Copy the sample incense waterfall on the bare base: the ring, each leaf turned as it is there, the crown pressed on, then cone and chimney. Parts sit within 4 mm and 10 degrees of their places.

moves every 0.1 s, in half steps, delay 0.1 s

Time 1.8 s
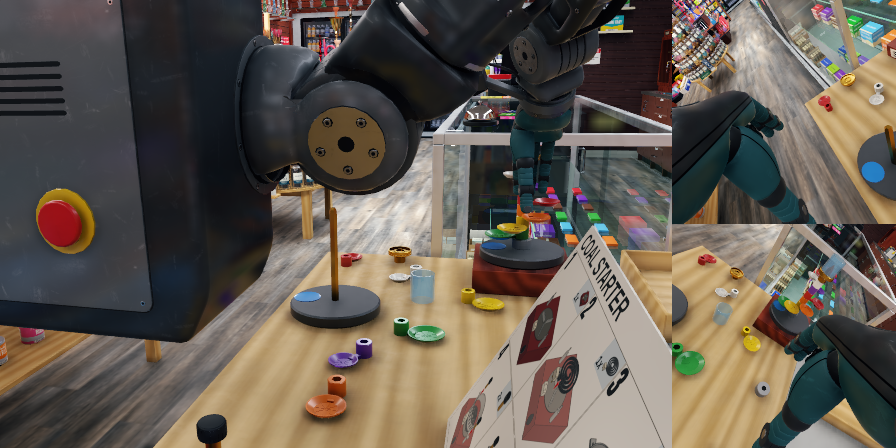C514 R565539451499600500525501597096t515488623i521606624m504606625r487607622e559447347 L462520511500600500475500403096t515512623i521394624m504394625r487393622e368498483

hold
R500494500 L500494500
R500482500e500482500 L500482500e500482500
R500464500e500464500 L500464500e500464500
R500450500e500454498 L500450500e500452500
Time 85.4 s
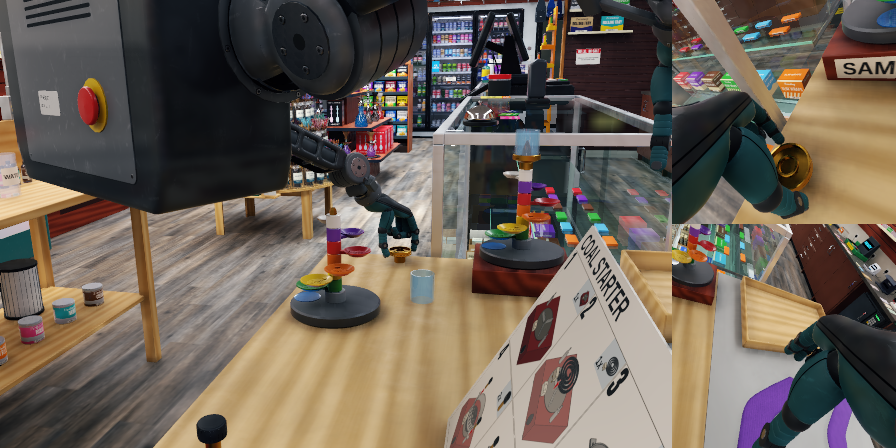C514 R594520413499600500570501571096t515488623i521606624m504606625r487607622e536429327 L536596585509599486414501449042t515492624i515414625m506457574r490460566e444509535

Lt500494500i500507500
Lt500488500i500512500
hold
Lt500495500i500505500r500500499
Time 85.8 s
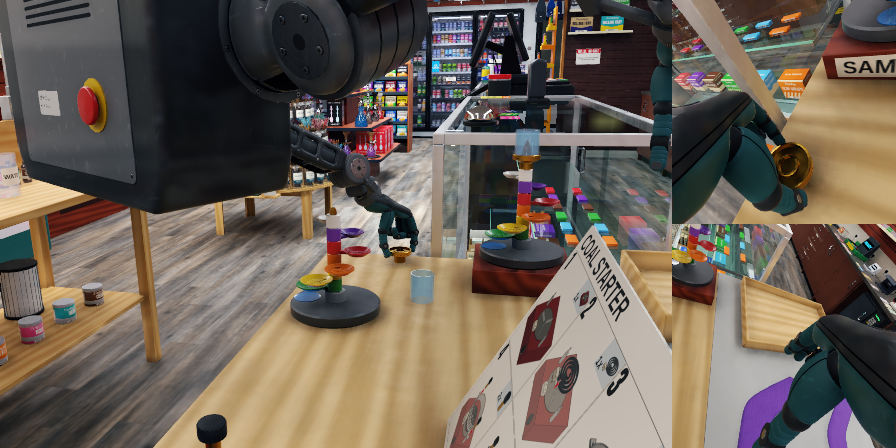C514 R594520413499600500570501571096t515488623i521606624m504606625r487607622e536429327 L536596585509599487414501449034t515487624i515421625m506457574r490460566e444509535

Lt501485498i502515498m500500497r500500497
Lt502474494i503525494
L500496498t502473494i503527494m500500497r500500497
L500480498t502471493i503530492m500500497r500500497
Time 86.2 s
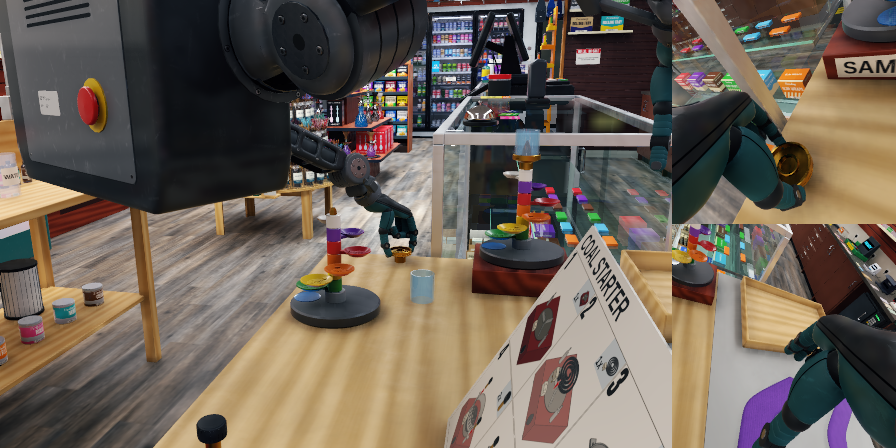C514 R594520413499600500570501571096t515488623i521606624m504606625r487607622e536429327 L536596585509599487414501449030t515485624i516422625m506457571r490460563e444509535

L498460494500502500500m500500497
L489436481500506500500m501500497r500500497e462438527
L479422458500512500500i503528493m501500497e443420532
L467418437500518500500t502473494i503527493m500500497r500499497e428414529
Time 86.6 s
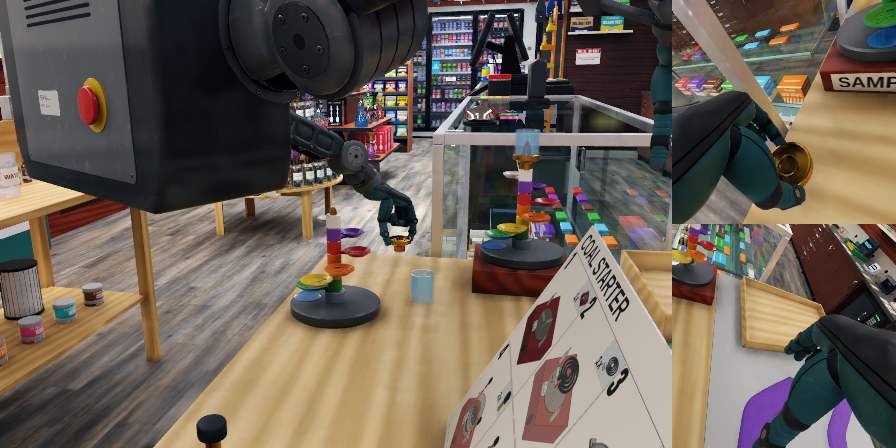C514 R594520413499600500570500571096t515488623i521606624m504606625r487607622e536429327 L535586582509599487413502451030t515484624i516423625m506456568r490460560e440502539

L460424423498522500500t502474495i502526494m500500497e426426523
L458426417498524502500t502475495i502525494m500500497r500499498
L458426415498524502500t502476495m500499498r500499498
L458424415498524500500t502477495i503523495r500499499
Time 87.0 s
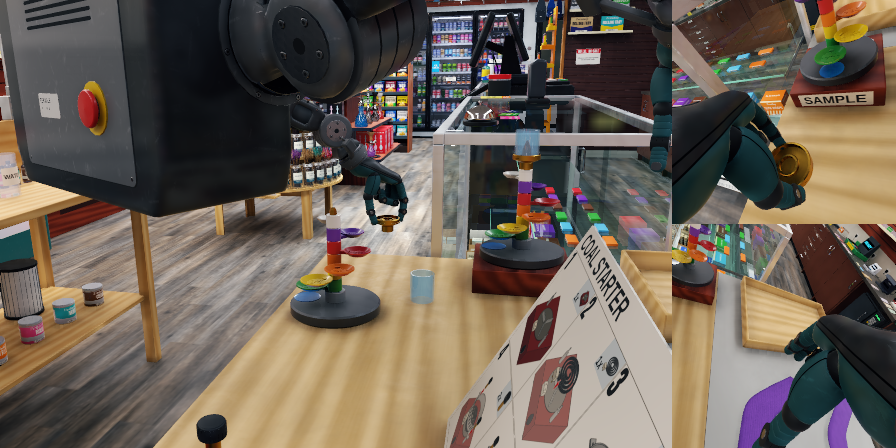C514 R594520413499600500570501571096t515488623i521606624m504606625r487607622e536429327 L527571567507599486406502465030t515485625i515423625m507456564r490458557e425486544

L458426417498524500500m500499499r500499499
L458426417500524502500i502523495e438464495
Re502494502 L460426417500524502500t502476495i502524494r500499500e440464491
L460428417498524500500e443472490
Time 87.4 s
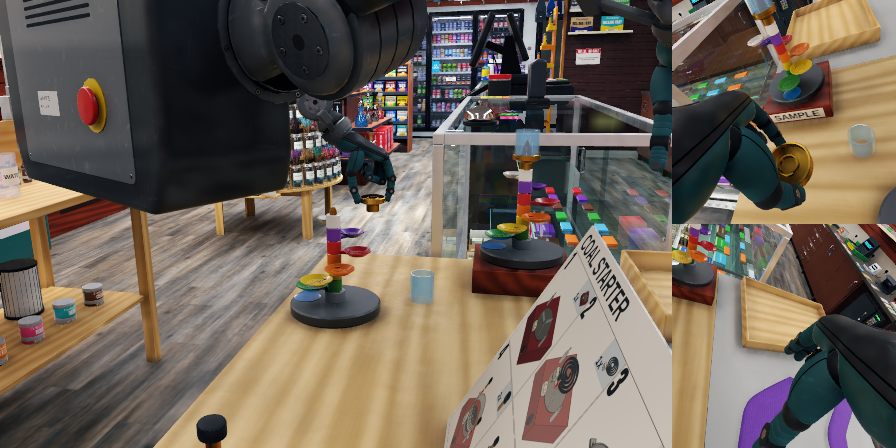C514 R594520413499600500570501571096t515488623i521606624m504606625r487607622e536429327 L518555549505599485402502481031t515485624i515423625m507455563r490457556e410477544

L456434414498524502500
L453440408498524502500
L453456404498524502500
L453482404500522500500e457502489
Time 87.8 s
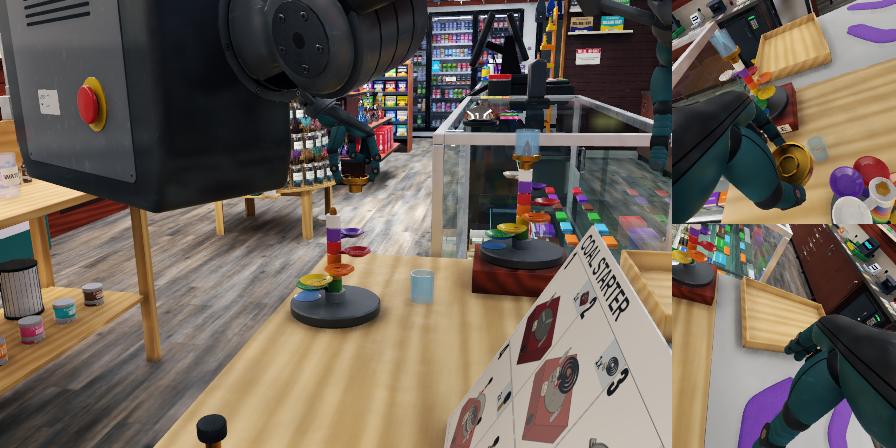C514 R594520413499600500570500571096t515488623i521606624m504606625r487607622e536428327 L509542531502599483400501497031t516485624i515423625m507455563r490457556e398473542

L455506410500518500500e469500490
L465518431e481504493
L477518454
L490510479
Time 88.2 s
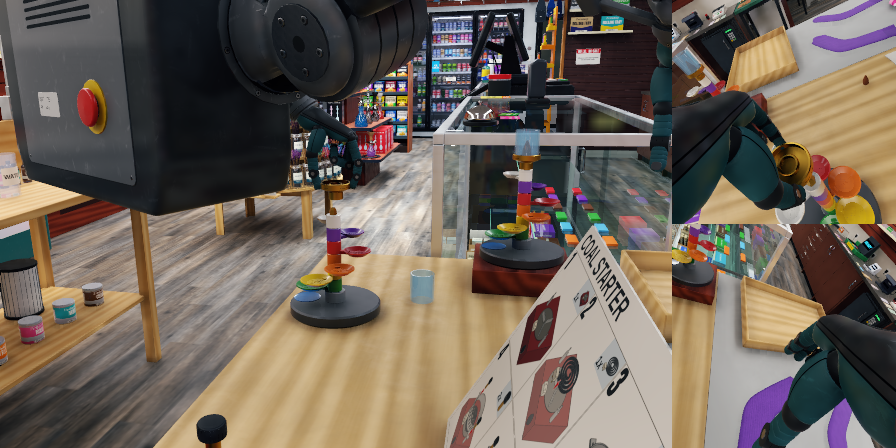C514 R594520413499600500570501571096t515488623i521606624m504606625r487607622e536429327 L500543514500599484400502507031t516485624i515423625m507455563r490457556e391473540

L496504494
hold
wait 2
L502502500
L502504500500502502500
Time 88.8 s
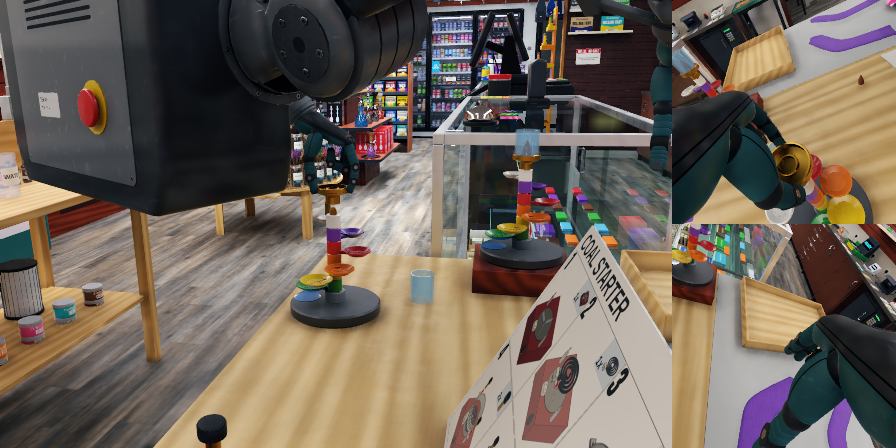C514 R594520413499600500570501571096t515488623i521606624m504606625r487607622e536429327 L499544513500599483400501507031t516485624i515423625m507455563r490457556e390474540

L502506502
L500508502
L500510500
L500510498
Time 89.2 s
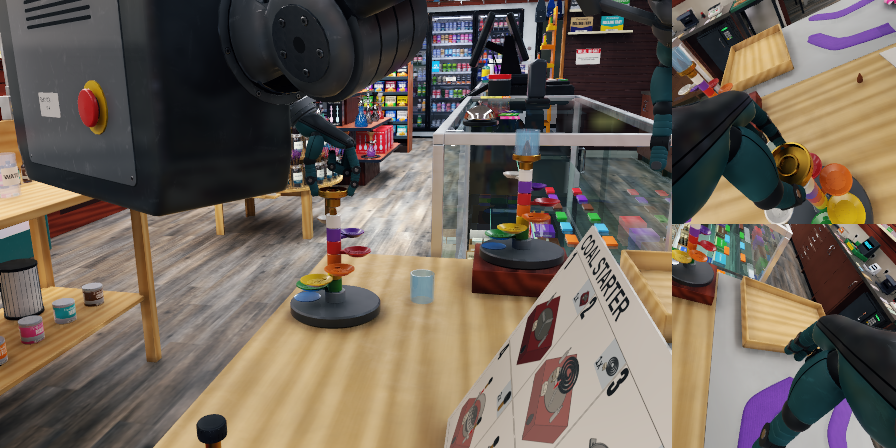C514 R594520413499600500570501571096t515488623i521606624m504606625r487607622e536429327 L500546513499599483400500508031t516485624i515423625m507455563r490457556e391474540

L500510500
L500512500e500512502
L500512500e500518502
L500512500
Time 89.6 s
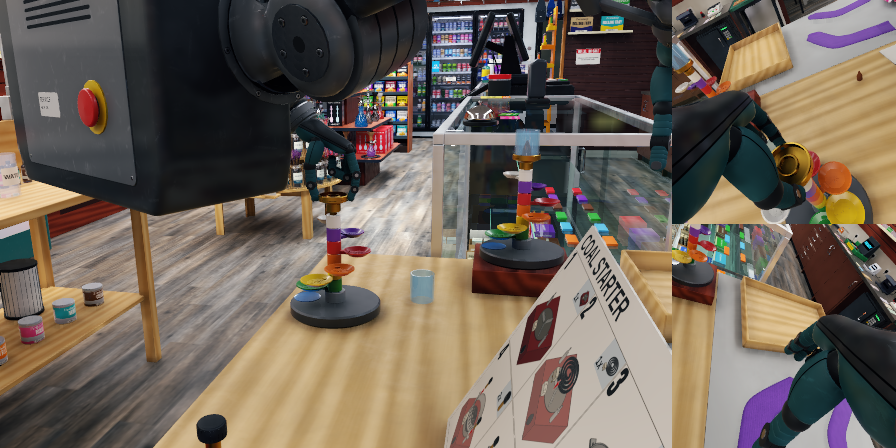C514 R594520413499600500570501571096t515488623i521606624m504606625r487607622e536429327 L500548513499599483400500508031t516485624i515423625m507455563r490457556e392475540

L500510500
L500510500
L500514500t501474495i503524495
L498516500
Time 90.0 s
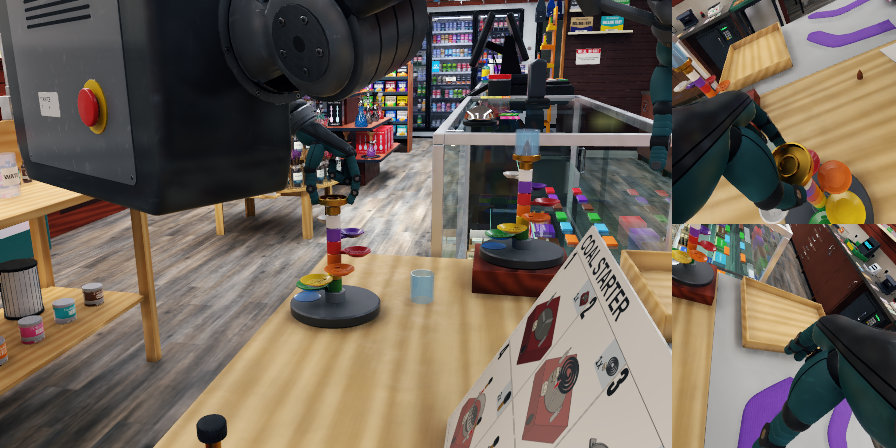C514 R594520414499600500570501571096t515488623i521606624m504606625r487607622e536429327 L500550513499599483400501508032t516486624i515424625m507455563r490457556e392477540

hold
Lt500472494i502525494
L498508498t500471494
L498504498i502526494
L498500498t500470494
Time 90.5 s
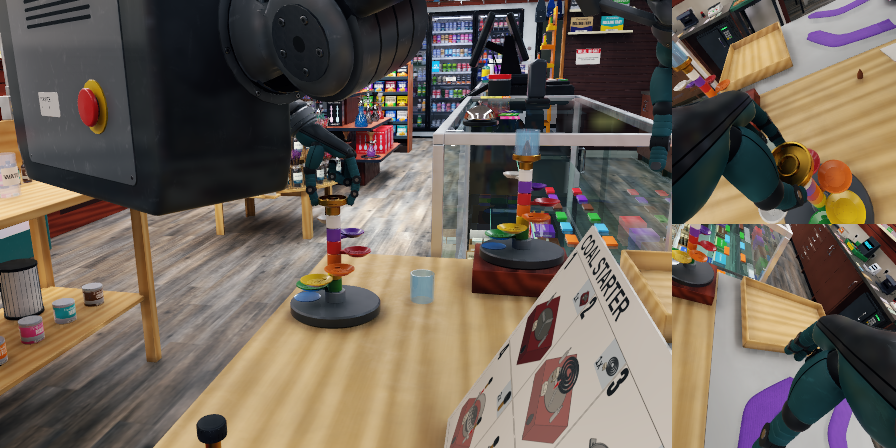C514 R594520413499600500570501571096t515488623i521606624m504606625r487607622e536429327 L500550513499599483400501508032t516486624i515424625m507455563r490457556e392477540

L498496500
L500494500t501472494
Lt501474494i503525494
Lt501476495i503524495
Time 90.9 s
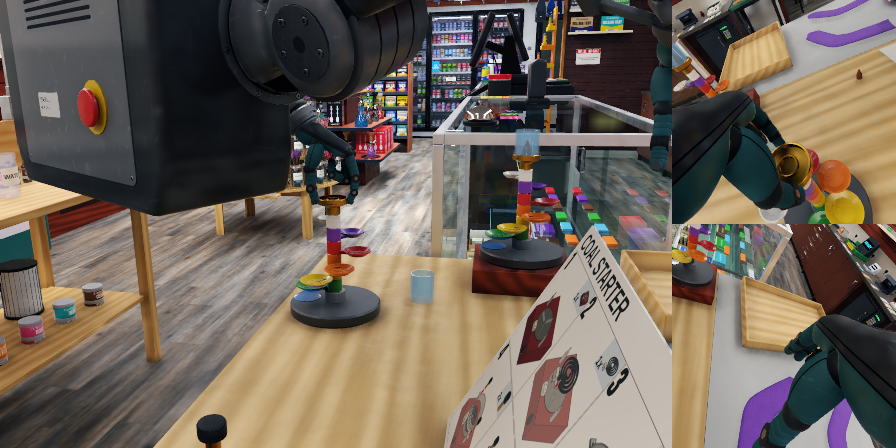C514 R594520413499600500570501571096t515488623i521606624m504606625r487607622e536429327 L500549513499599483400500508031t515485624i514423625m507455563r490457556e391477540

Li503523495
Lt501477495
Lt501478496i503522496
L502500500
L502502500t501487498i502513498
L500502500t500497500i500502500
Lt500501500i500498500
Lt499503500i499496500
Lt500507500i500492500m500500502r500501501
Lt500507500i500491500m500501506r500501505
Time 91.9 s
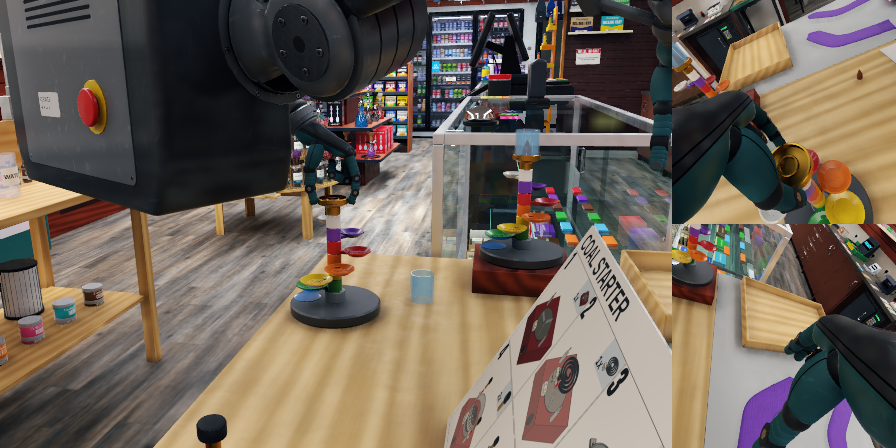C514 R594520413499600500570501571096t515488623i521606624m504606625r487607622e536429327 L500549513499599483400501508036t515489625i515420626m507455563r490457556e391477540

Lt500504500i500495500m500502507r500503507
Lt500500499i500499500m500501507r500502507
L500492502t500499500m500500506r500501505
L500472502t500499500
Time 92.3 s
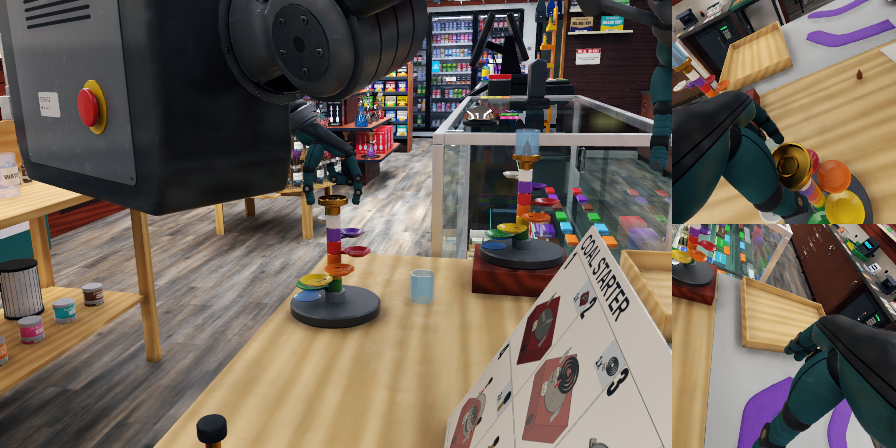C514 R594520413499600500570501571096t515488623i521606624m504606625r487607622e536429327 L500549513499599483400500508043t515493624i515413626m507457571r490460564e391477540

L508454497498498500500t500491500i500508500r500500502
L524446480498496500500t500489500i500511500
L545454457496494500500t500489500i500511500
L563474437494492500500t500499500i500502500e579464514
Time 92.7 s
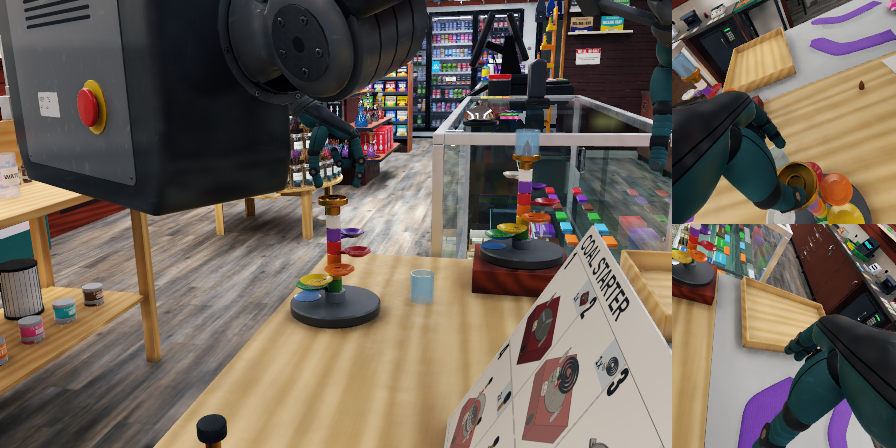C514 R594520413499600500570501571096t515488623i521606624m504606625r487607622e536429327 L503540510500598482400501506030t515484624i515422626m507456574r490460566e392475540

L574492423494492500500t500491498i501510498m500500499r500500498e603464514
L578500418494492500500t500498500i500503500m500500501r500500499e614472509
L578502418492490499500t500497500i500502500r500500501e612484502
L578504418492490499500t501493499i501508499m500500499r500500499e611490496
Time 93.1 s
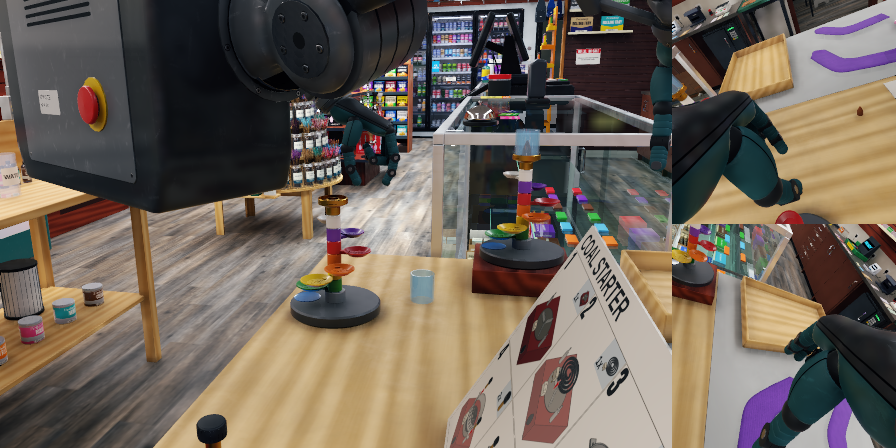C514 R594520413499600500570501571096t515488623i521606624m504606625r487607622e536428327 L518538494500598478400500500021t515479624i515429625m507457574r490460565e412468543

L576510420492490499500t500500501i500499500m499500500r500500501e609500490
L574524421492490499500t500501500i500498500e609516484
L570542425492488497500m500500501e602532482
L565558431492488497500
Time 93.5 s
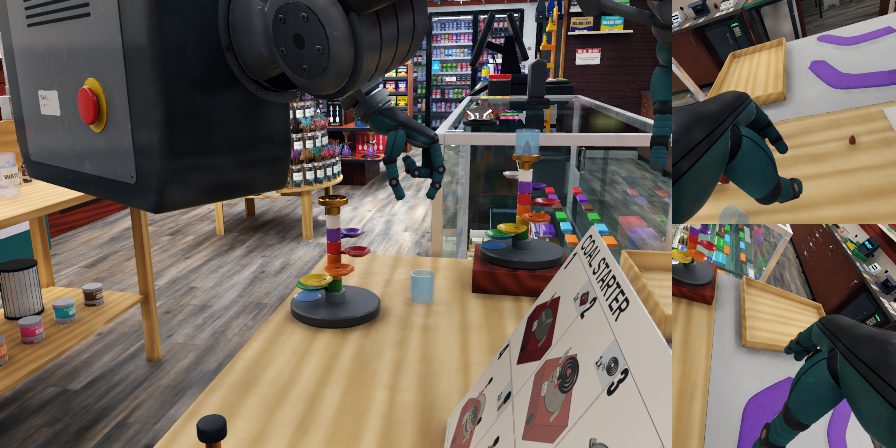C514 R594520413499600500570501571096t515488623i521606624m504606625r487607622e536428327 L534542477502596472400500493020t515478624i515429625m506457574r490460566e435468540

L559572436494490498500t500501500
L555580442494490498500
L552586448494490498500
L550588450492490497500e559586464
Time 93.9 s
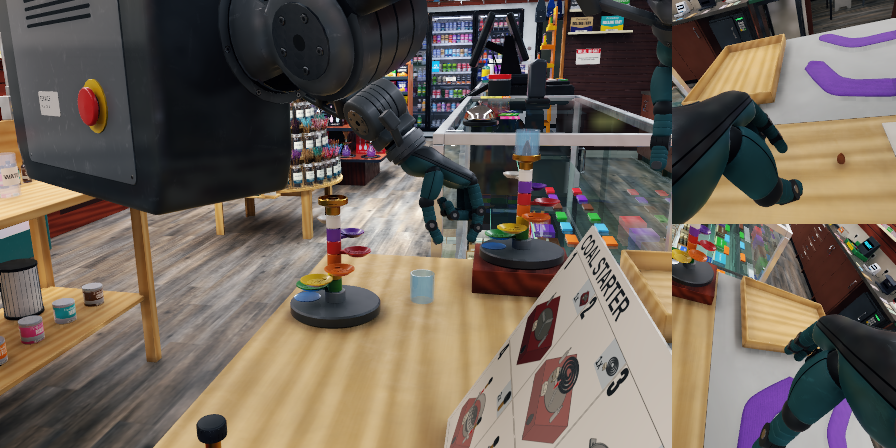C514 R594520413499600500570501571096t515488623i521606624m504606625r487607622e536429327 L546557464504595468401500486021t515479624i515428625m506457574r490460566e454481535

Re502500500 L548590449492490497500e555582458
L548590449494490498500e552582452
L546592451494490498500e542588449
L543586455494490498500e534584446
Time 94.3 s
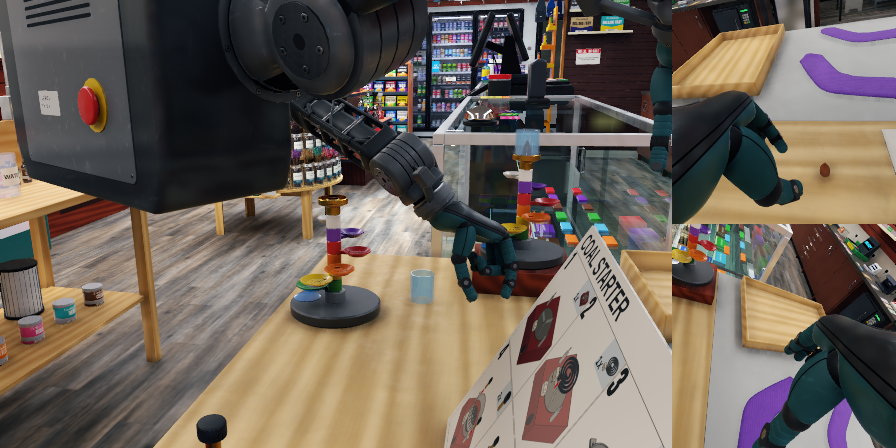C514 R594520413499600500570501571096t515488623i521606624m504606625r487607622e536428327 L556575453507593464402500479022t515479624i515428625m506457574r490460566e466497526

L537576465496490498500e526572450
L526558476498492498500e517552461
L515538487498496498500
L506518496
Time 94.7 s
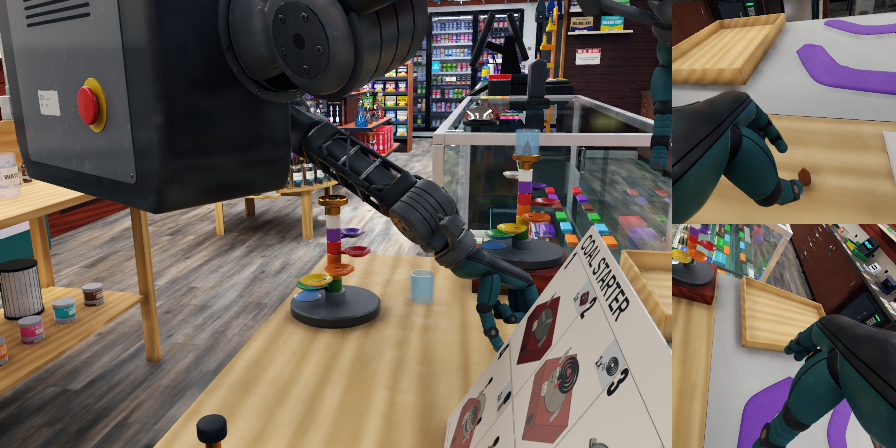C514 R594520413499600500570501571096t515488623i521606624m504606625r487607622e536428327 L563590445511592461404500474022t515479624i515428625m506457574r490460566e472513514

hold
hold
hold
L500512496
L503526490
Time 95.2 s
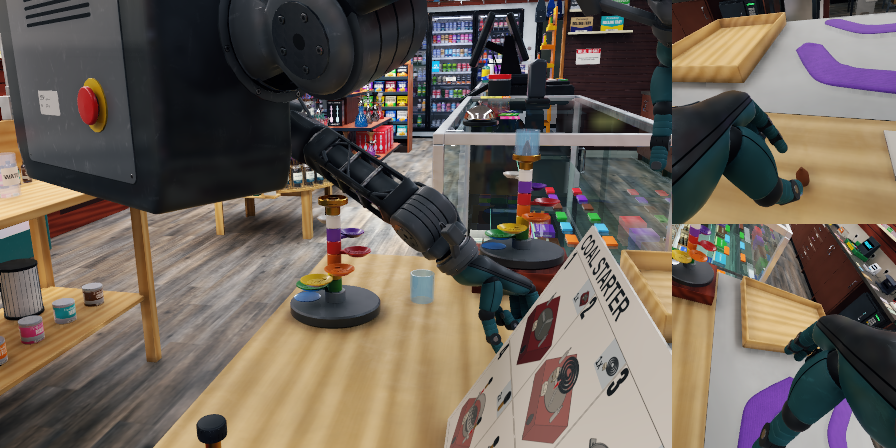C514 R594520413499600500570501571096t515488623i521606624m504606625r487607622e536429327 L564591445511592461404500474022t515479624i515428625m506457574r490460566e472514514

L503534486t500495500i500504500m500500499r500500499
L503532486502498502500t500497500i500502500m499500500r500500499
L503528490t500496500i500503500m500500499
L503524490500500500500t500501500i500499500m500500501r500500501
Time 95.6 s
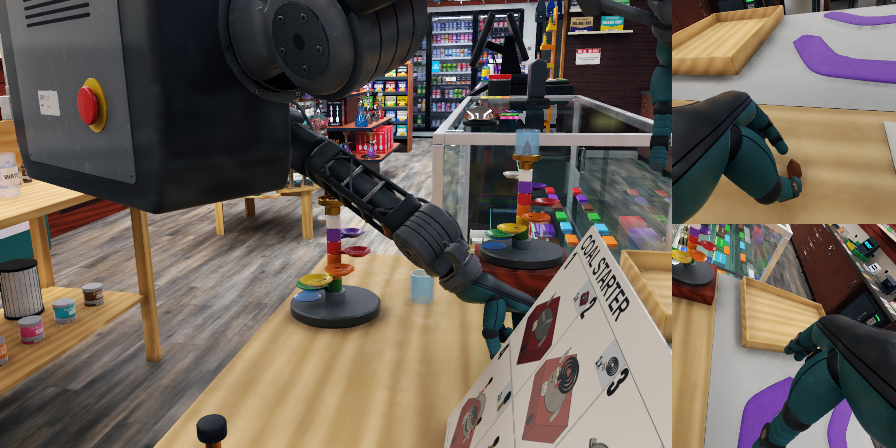C514 R594520413499600500570501571096t515488623i521606624m504606625r487607622e536429327 L564598442510592462404500473017t515475624i515430625m506457574r490460565e473519510

Lt500501500i499500500r500500501
L500506500
hold
Lt500489500i501511500
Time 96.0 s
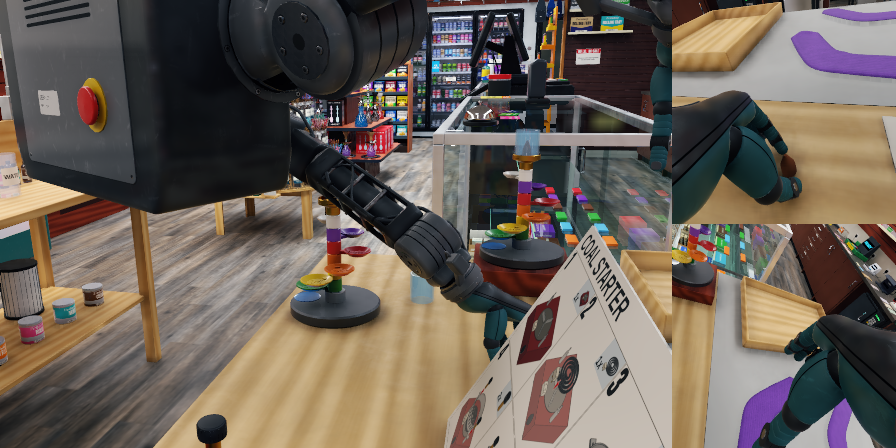C514 R594520413499600500570501571096t515488623i521606624m504606625r487607622e536429327 L564600442510592462404500473018t515476624i515430625m506457574r490460566e473520509

hold
Lt500492500
Lt500496499i500505499m500500499r500500499
Lt501493497i501508497m500500497r500500497
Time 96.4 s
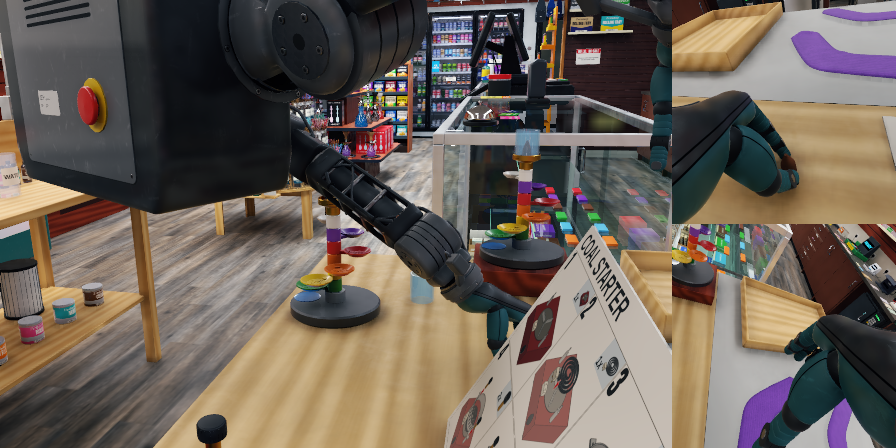C514 R594520413499600500570501571096t515488623i521606624m504606625r487607622e536429327 L564600442511592462404500473005t515468625i516439626m506457574r490460566e473520509

Lt501490496i502510496
L500490500t501490497m500500497r500500497
L498474502m500500497r500500497e503480510
L491452511m500500497e496464528
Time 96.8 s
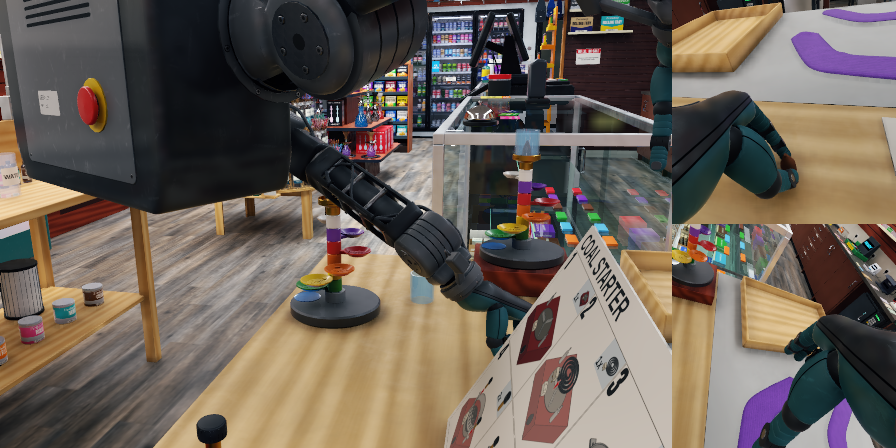C514 R594520413499600500570501571096t515488623i521606624m504606625r487607622e536429327 L564598442511592462404500473004t515467624i516440625m506457571r490460563e473520509

L478436526m500500497r500500497e483458545
L461428541m500500497e467452560
L448432556m500500497r500499497e453448569
L439436564e441446570
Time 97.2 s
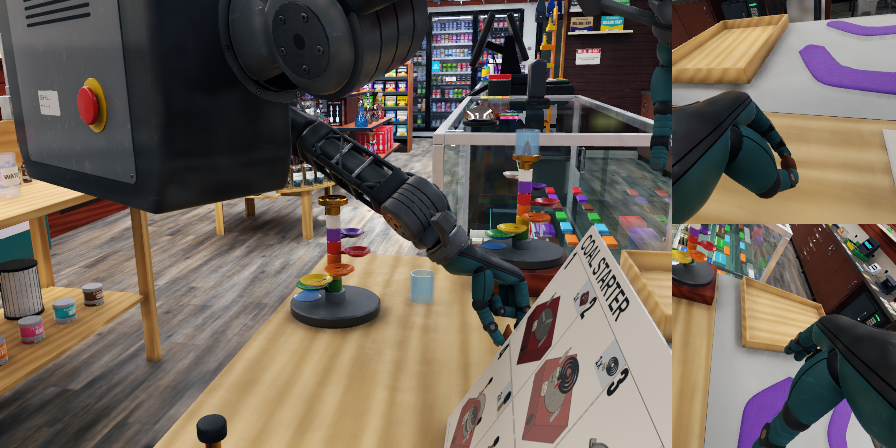C514 R594520413499600500570501571096t515488623i521606624m504606625r487607622e536429327 L559585448511592462404500473004t515467624i516440625m506456567r490460559e470512517

L437438567m500500497r500499498e433444567
L437438567e429442561
L437440567m500499498r500499498e424444554
L437438567e420438548
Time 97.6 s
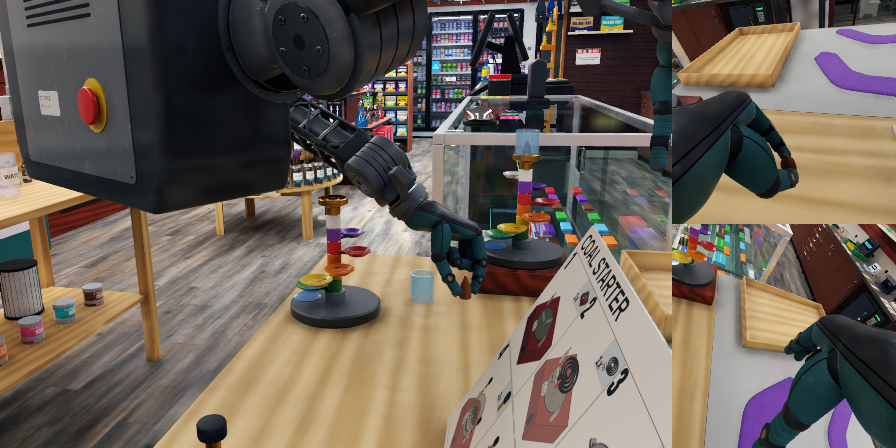C514 R594520413499600500570500571096t515488623i521606624m504606625r487607622e536429327 L546572462511592462404501473004t515467624i516440625m507456564r490458557e456501532

L439438568e419438540
L439440568e413440534
L437440565e408438525
L437438565
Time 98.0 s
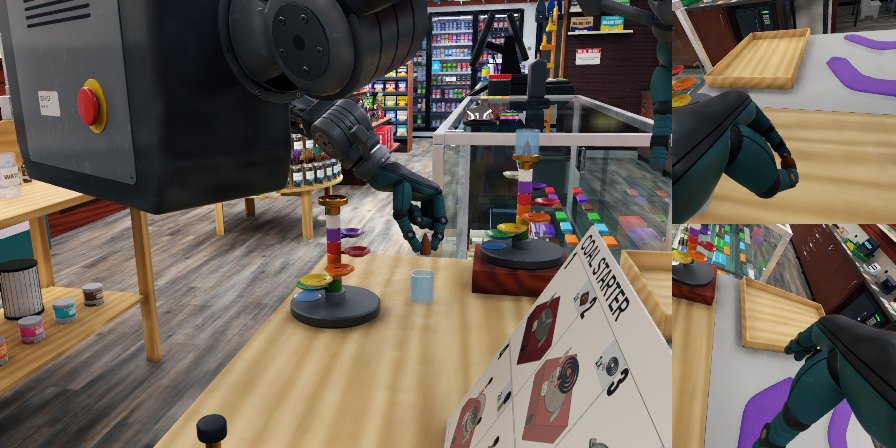C514 R594520413499600500570500571096t515488623i521606624m504606625r487607622e536429327 L533559476511592461404501473004t515467624i516440625m507455563r490458556e439489541

L439438568
L439440568
L437444569
L434452571e391466488
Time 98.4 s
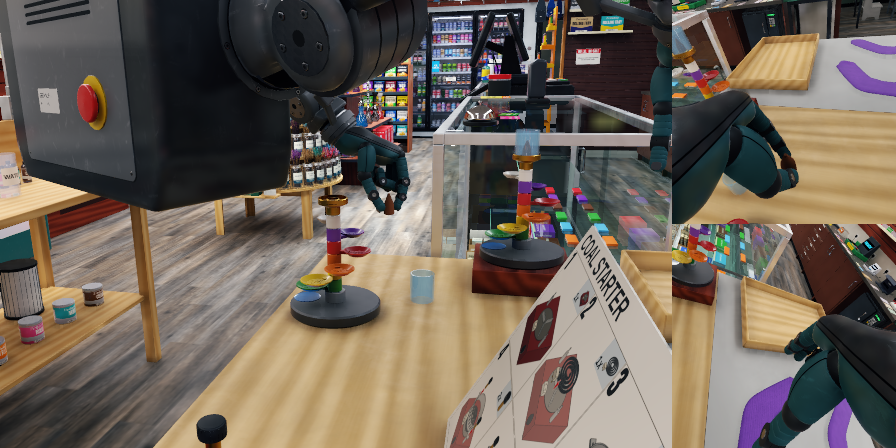C514 R594520413499600500570500571096t515488623i521606624m504606625r487607622e536428327 L520546490512591461404501473004t515467624i516440625m507455563r490458556e418477544

L430464575e387482481
L430482573e393504478
L434502571e403520477
L445518558e427524478
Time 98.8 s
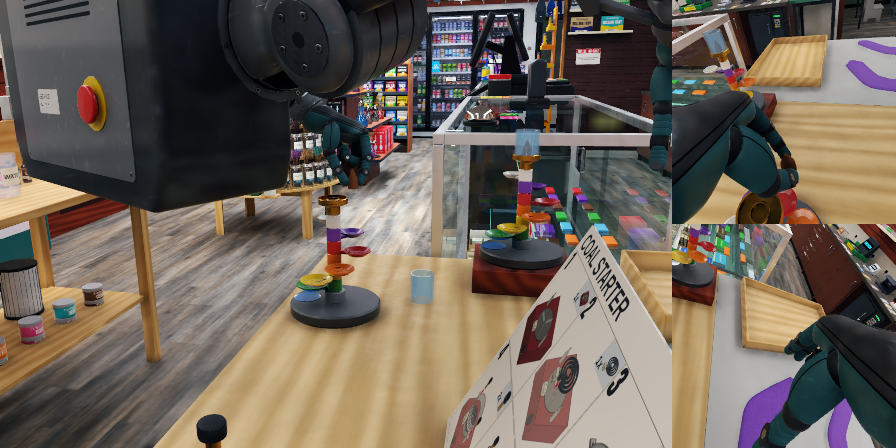C514 R594520413499600500570500571096t515488623i521606624m504606625r487607622e536428327 L506540505512591461404501473004t515467624i516440625m507455563r490458556e395474541

L463520541
L478514524
hold
L498502504
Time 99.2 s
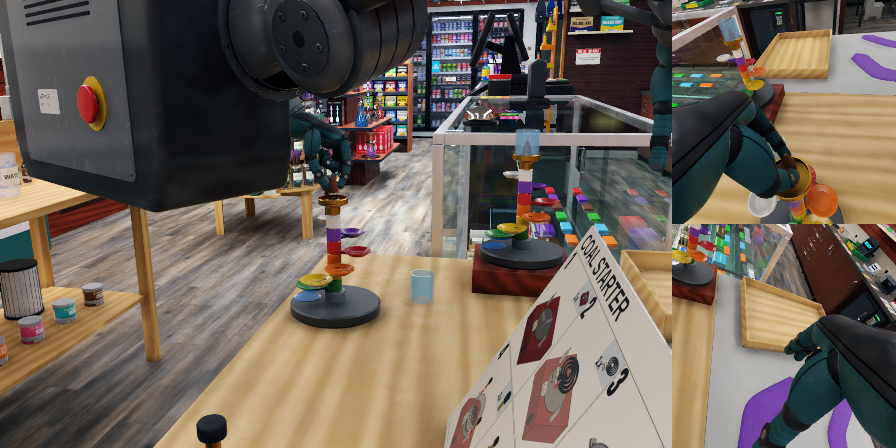C514 R594520413499600500570501571096t515488623i521606624m504606625r487607622e536428327 L499543513512591461404501473004t515467624i516440625m507455563r490458556e383478538

hold
Lt502490497m500499499r500499500
L500502500
L500508498502500500500
L500512498
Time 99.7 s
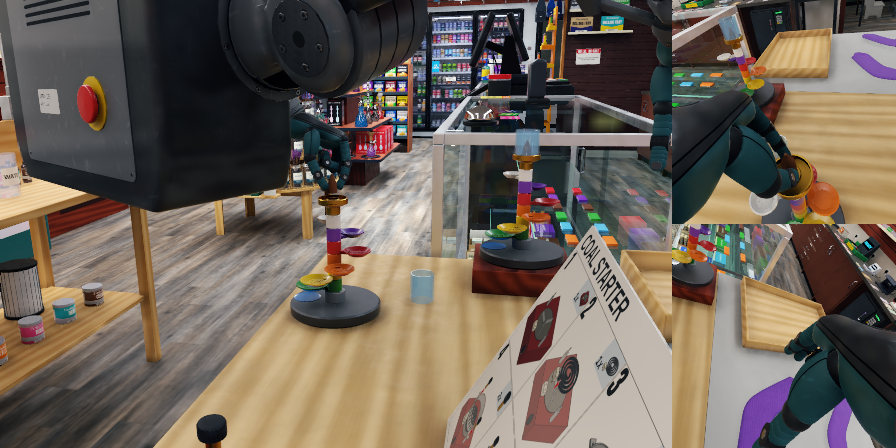C514 R594520413499600500570501571096t515488623i521606624m504606625r487607622e536428327 L499543513511591461404500473004t516467624i516440625m507455562r490457556e383478537

L500510498502500498500
L500508500
L500506500
L502506502
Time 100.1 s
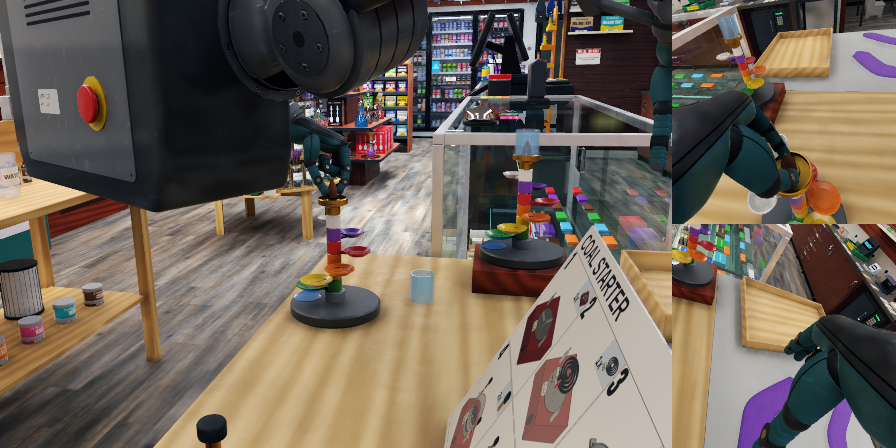C514 R594520413499600500570501571096t515488623i521606624m504606625r487607622e536428327 L499545513512592462404502473004t516467624i516440625m507454562r490457556e383479538

L502506502
L500506500e500512500
L498506498e496510500
Le496506500
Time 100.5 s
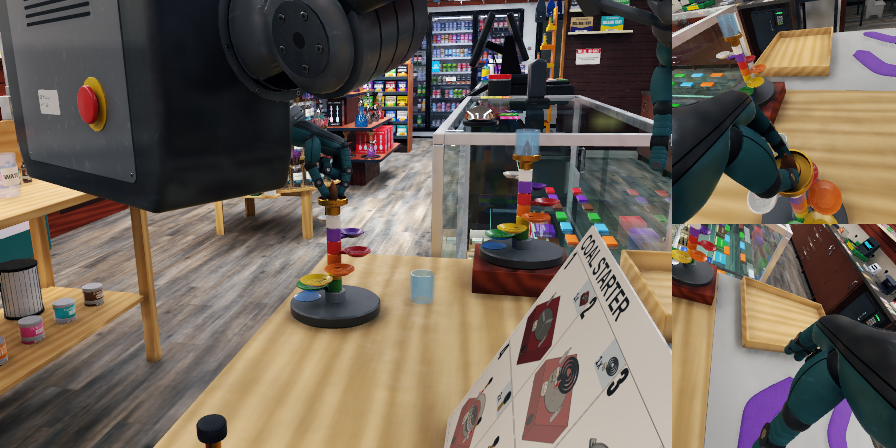C514 R594520413499600500570501571096t515488623i521606624m504606625r487607622e536428327 L499547513512592462404501473004t516467624i516440625m507454562r490457556e383480538

Re500502498
hold
hold
Li500509498
